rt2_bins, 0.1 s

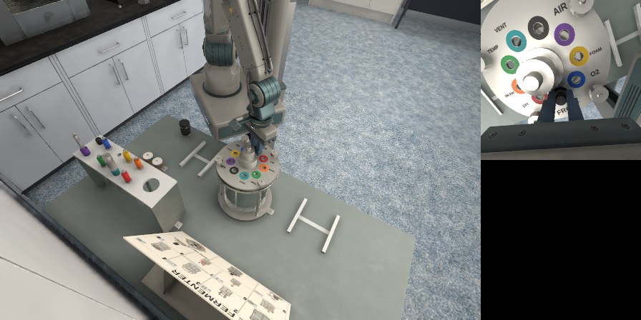R 71 371 235, 1 0 -100, 24 -97 0, 17. Base. Camera 343 852 840, -26 -58 -77, -93 38 3

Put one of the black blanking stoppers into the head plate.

0 128 128 126 128 128 128 255 128 128 128
